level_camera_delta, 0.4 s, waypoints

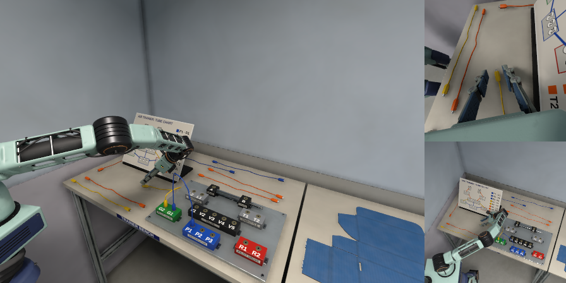R -308 562 845, -70 71 13, 18 -1 98, 39. Base. Camera 617, 1 39 92, 100 -2 0

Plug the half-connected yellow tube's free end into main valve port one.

R498530500500500499490
